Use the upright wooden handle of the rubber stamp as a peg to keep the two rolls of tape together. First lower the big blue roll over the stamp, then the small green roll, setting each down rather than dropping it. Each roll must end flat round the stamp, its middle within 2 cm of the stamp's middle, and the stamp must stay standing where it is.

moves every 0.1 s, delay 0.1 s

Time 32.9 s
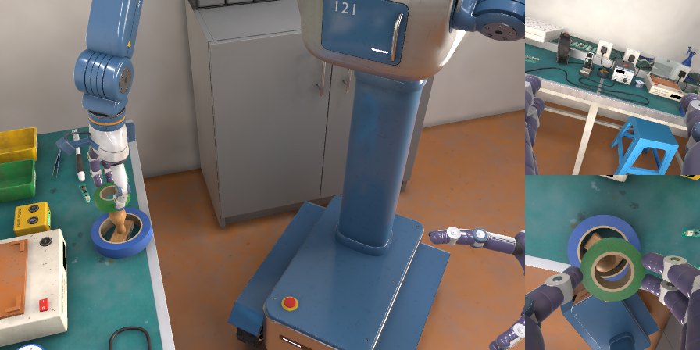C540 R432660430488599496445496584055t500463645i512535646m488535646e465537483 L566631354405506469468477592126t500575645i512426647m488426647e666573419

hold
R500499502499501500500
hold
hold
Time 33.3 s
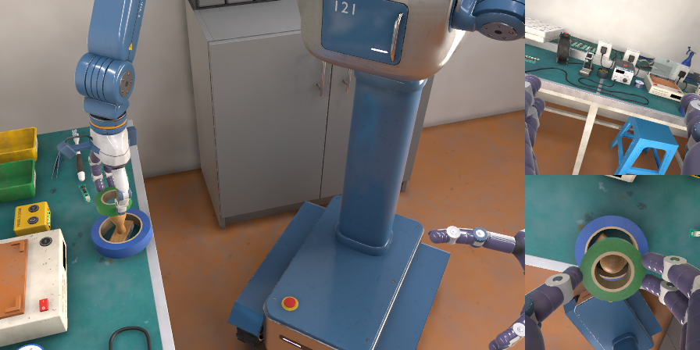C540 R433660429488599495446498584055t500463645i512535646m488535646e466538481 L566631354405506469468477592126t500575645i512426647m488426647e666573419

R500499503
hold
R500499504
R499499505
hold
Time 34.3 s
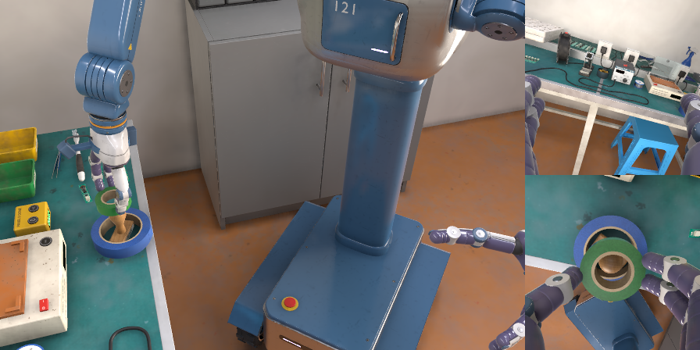C540 R433661429488599495446498584055t500463645i512535646m488535646e466538481 L566631354405506469468477592126t500575645i512426647m488426647e666573419

R501511503
R501511503
R500511503
R500512502
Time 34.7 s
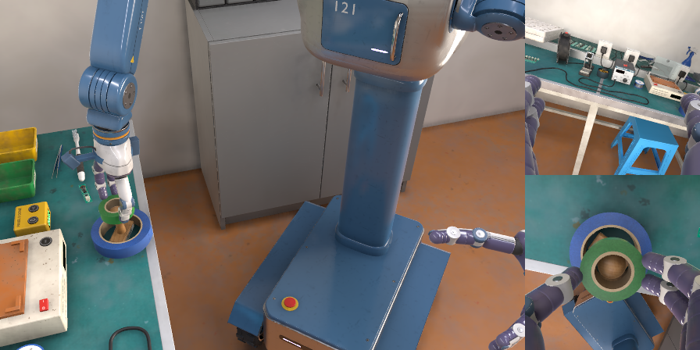C540 R433666429489599496446497584055t500463645i512535646m488535646e465542479 L566631354405506469468477592126t500575645i512426647m488426647e666573419

R500514503
R500514503
R500514503
R500512503
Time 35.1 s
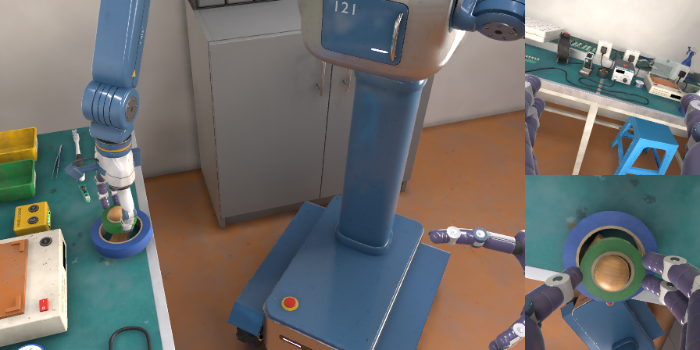C540 R433672429489599496446497584055t500463645i512535646m488535646e464546476 L566631354405506469468477592126t500575645i512426647m488426647e666573419

R500508503
R500504503
hold
hold
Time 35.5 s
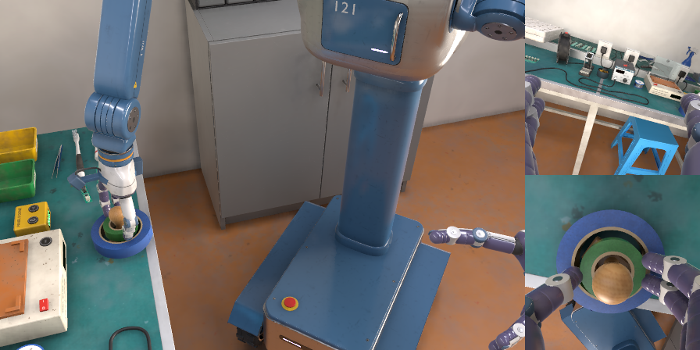C540 R433677429489599496446497584055t500463645i512535646m488535646e463549474 L566631354405506469468477592126t500575645i512426647m488426647e666573419

hold
hold
hold
R501498502
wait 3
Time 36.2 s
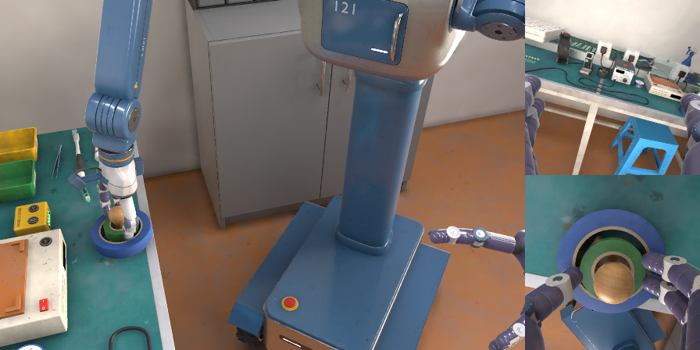C540 R433677429488599496446497584055t500463645i512535646m488535646e463549474 L566631354405506469468477592126t500575645i512426647m488426647e666573419

Rt500504500i500496500m500497500
Rt500499500i500499500m500499500
Rt500498500i500502500m500502500
Rt500496500i500504500m500504500
Rt500495500i500507500m500507500
hold
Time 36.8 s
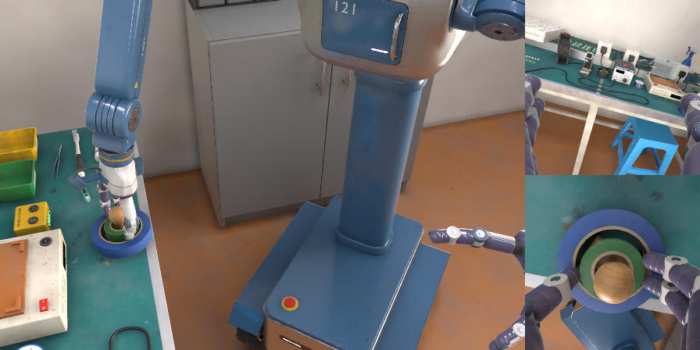C540 R433677429489599496446497584061t500460646i512538646m488538647e463549474 L566631354405506469468477592126t500575645i512426647m488426647e666573419

hold
hold
R500495503
R500487503
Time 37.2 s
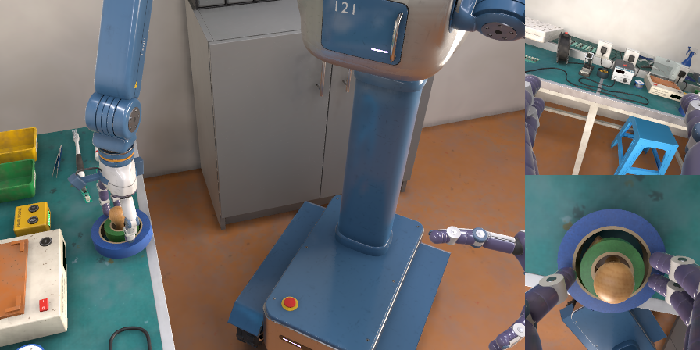C540 R433677429489599496446497584069t500457646i512542646m488542647e463549474 L566631354405506469468477592126t500575645i512426647m488426647e666573419

R500477503
R500466503
R502458506
R507454511
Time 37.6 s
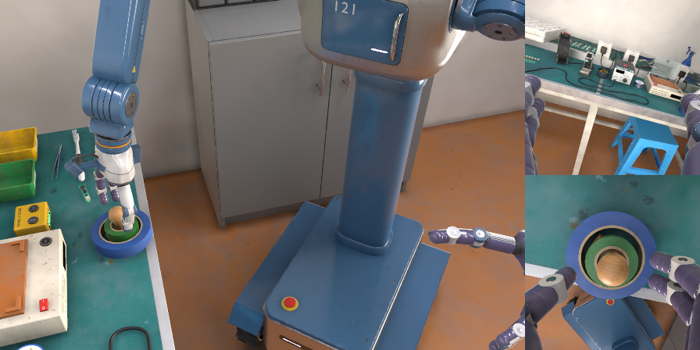C540 R433667429488599496446497584069t500457646i512543646m488542647e465543478 L566631354405506469468477592126t500575645i512426647m488426647e666573419

R512461519
R517471526
R517481526
R512489520
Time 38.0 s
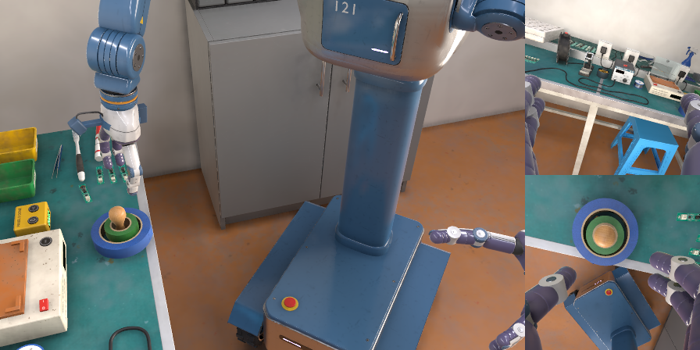C540 R439651436488599495446498584069t500457646i512543646m488542647e469529490 L566631354405506469468477592126t500575645i512426647m488426647e665573419

R507495514
hold
hold
R500499503
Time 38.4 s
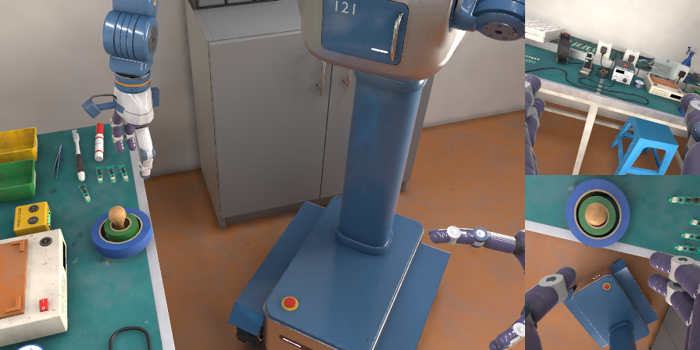C540 R442648441488599496446497584069t500457646i512543646m488542647e471525494 L566631354405506469468477592126t500575645i512426647m488426647e666573419

hold
hold
hold
hold
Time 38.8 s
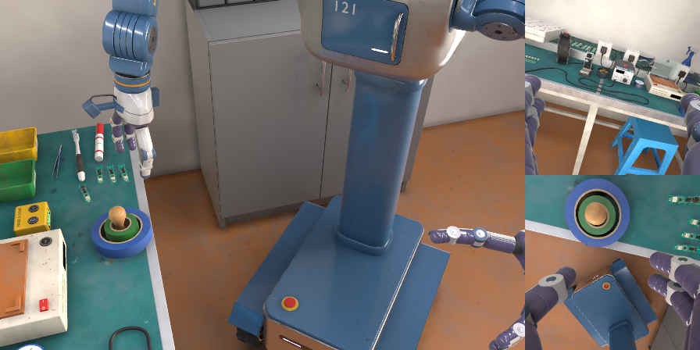C540 R443648441488599496446497584069t500457646i512543646m488542647e471525494 L566631354405506469468477592126t500575645i512426647m488426647e666573419

hold
hold
hold
hold
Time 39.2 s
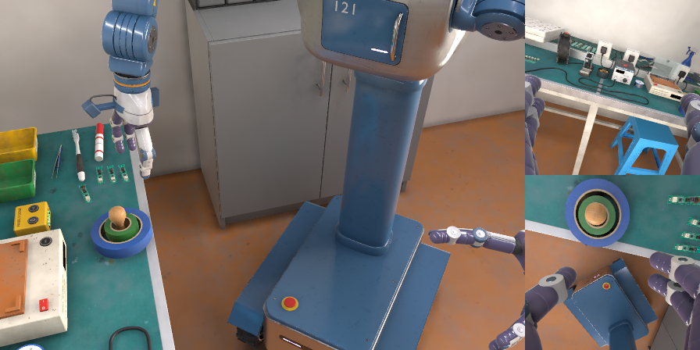C540 R443648441488599496446497584069t500457646i512543646m488542647e471525494 L566631354405506469468477592126t500575645i512426647m488426647e666573419

hold
hold
hold
hold
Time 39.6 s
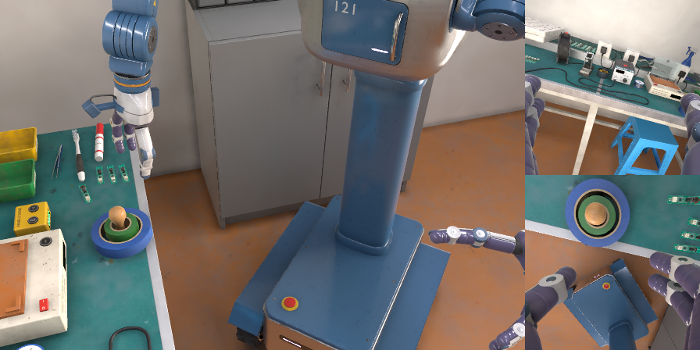C540 R443648441488599496446497584069t500457646i512543646m488542647e471525494 L566631354405506469468477592126t500575645i512426647m488426647e666573419

done
